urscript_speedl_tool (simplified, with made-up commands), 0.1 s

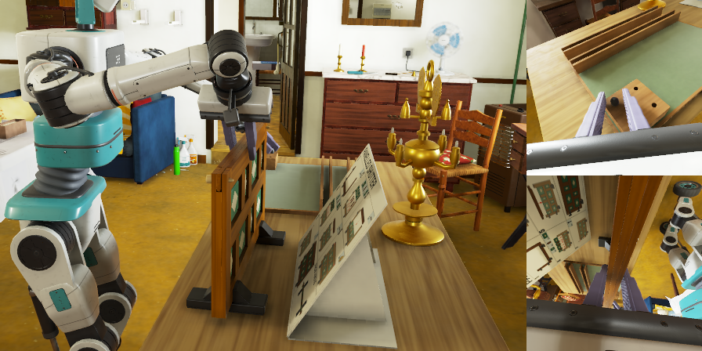R -33 279 1087, 9 79 60, -99 0 15, 25. L 44 474 1910, 65 59 -48, -59 0 -81, 33. Base. Camera 546, 1 29 96, 100 -3 0

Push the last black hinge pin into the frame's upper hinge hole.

right: speedl(in_tool([0.000, 0.000, 0.000, 0.00, 0.00, 0.00]), a=5)
right: rq_move(255)
left: speedl(in_tool([0.000, 0.000, 0.000, 0.00, 0.00, 0.00]), a=5)
left: rq_move(254)
set_base([0.000, 0.000, 0.00])
